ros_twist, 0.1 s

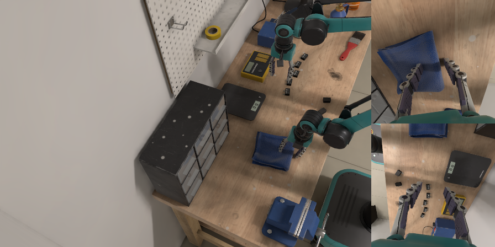R 623 -89 230, 0 0 -100, 100 -1 0, 60. L 488 135 28, 21 2 -98, -97 -11 -21, 58. Camera 340 890 1366, 39 -43 -82, -87 -48 -16

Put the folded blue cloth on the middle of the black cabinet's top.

right_twist: {linear: {x: 0.000, y: 0.000, z: 0.000}, angular: {x: 0.00, y: 0.00, z: 0.00}}
right_gripper: {position: 0.060}
left_twist: {linear: {x: 0.000, y: 0.000, z: -0.010}, angular: {x: 0.00, y: 0.00, z: 0.00}}
left_gripper: {position: 0.058}
